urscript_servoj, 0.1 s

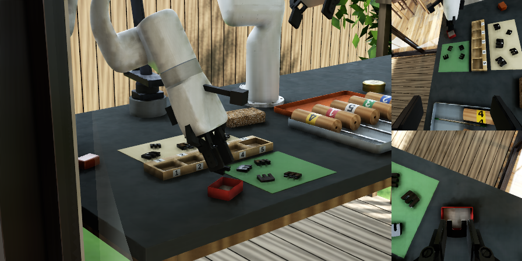R joints 11 20 12 131 16 2 -26, 577 -118 875, 39 24 -89, 53 -85 0, 29. L joints 14 -51 -16 160 33 47 -100, 384 238 1084, 37 -59 -71, -93 -22 -31, 89. Camera 1568 -692 1270, -84 45 -29, 47 88 -1
servoj([0.1968, 0.3548, 0.2127, 2.2927, 0.2739, 0.0321, -0.4487]) # right
rq_move(172) # right
servoj([0.2521, -0.8822, -0.2801, 2.7937, 0.5749, 0.8277, -1.7522]) # left
rq_move(0) # left

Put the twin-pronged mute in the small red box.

servoj([0.2108, 0.4135, 0.2018, 2.2567, 0.2654, 0.0086, -0.4442]) # right
rq_move(254) # right
